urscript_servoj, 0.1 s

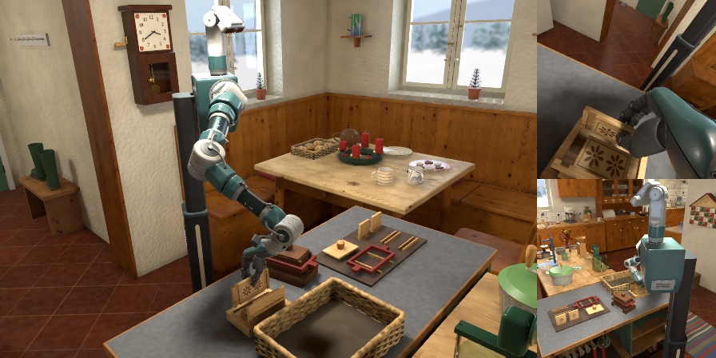R joints -52 57 30 68 81 -98 -154, 17 -590 906, -23 -12 -97, -46 89 0, 5, tips 15 35 124, 24 56 125, 6 55 126, -10 43 56, -22 42 51. Torso joints 887. Base. Camera -170 -1648 1632, 22 91 -35, 97 -25 -4
servoj([-0.9068, 0.9939, 0.5173, 1.1941, 1.4173, -1.7076, -2.6816])
rq_move(241)
set_thumb([0.015, 0.035, 0.124])
set_index([0.024, 0.056, 0.125])
set_middle([0.006, 0.055, 0.126])
set_ring([-0.010, 0.043, 0.056])
set_little([-0.022, 0.042, 0.051])
set_torso([0.887])
set_base([0.000, 0.000, 0.0000])

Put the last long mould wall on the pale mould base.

servoj([-0.9036, 0.9936, 0.5143, 1.1914, 1.4167, -1.7067, -2.6825])
rq_move(255)
set_thumb([0.015, 0.046, 0.121])
set_index([0.023, 0.051, 0.124])
set_middle([0.006, 0.049, 0.123])
